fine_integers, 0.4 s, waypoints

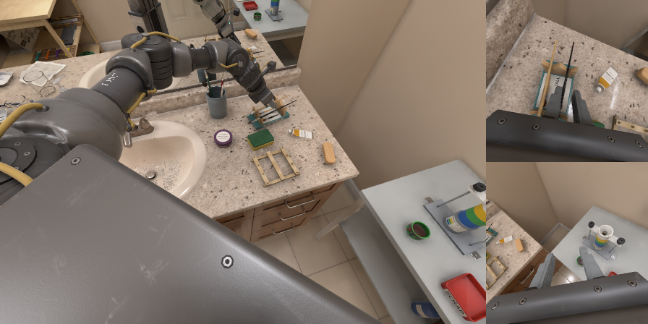R 512 -357 1178, 70 10 -70, 15 -99 0, 45. L 729 268 967, 48 -30 -82, -53 -85 0, 20. Base. Head 31 57. Camera 111 35 1549, 46 27 -84, 51 -86 0
51153,-35663,117820,-28416,-2088,-11826,4536,72939,26819,96728,27448,-7935,8533,1985,0,0,0,5328,10031

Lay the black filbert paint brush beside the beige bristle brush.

51106,-35651,117846,-28417,-2086,-11832,4536,66328,26640,102891,27437,-7941,8507,1985,-2,0,2,5324,10030
